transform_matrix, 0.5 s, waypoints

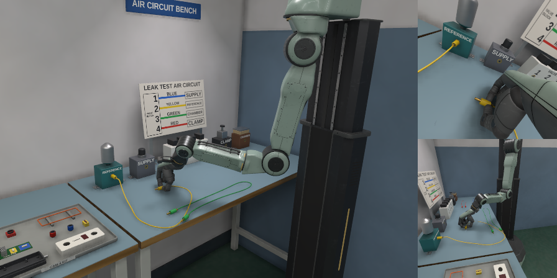R 461 -346 816, 14 0 -99, 2 -100 0, 0, tips 21 43 127, 25 68 130, 8 52 79, -13 49 71. Base. Camera 865 857 1413, -44 -85 -28, -89 45 3
matrix: 0.990 0.023 0.139 0.461 0.022 -1.000 0.005 -0.346 0.139 -0.001 -0.990 0.816; gripper: 0.000; thumb: 0.021 0.043 0.127; index: 0.025 0.068 0.130; middle: 0.008 0.052 0.079; ring: -0.013 0.049 0.071
base: 0.000 0.000 0.000

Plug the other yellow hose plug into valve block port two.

matrix: 0.976 -0.152 0.157 0.425 -0.150 -0.988 -0.021 -0.364 0.159 -0.003 -0.987 0.869; thumb: 0.027 0.069 0.110; index: 0.030 0.041 0.110; middle: 0.008 0.053 0.076; ring: -0.013 0.052 0.068
